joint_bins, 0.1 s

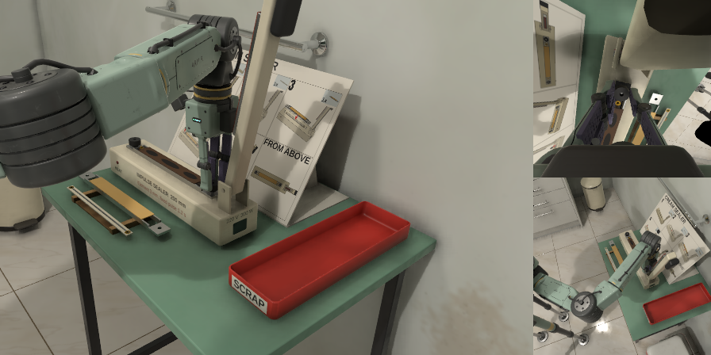R joints 81 103 -87 88 103 -94 106, 676 -323 99, 0 0 -100, -99 14 0, 23. Torso joints 530. Base. Camera 11 -690 477, 83 33 -44, 39 -92 5

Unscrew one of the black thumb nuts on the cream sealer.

128 126 130 128 125 126 87 28 128 128 128 128
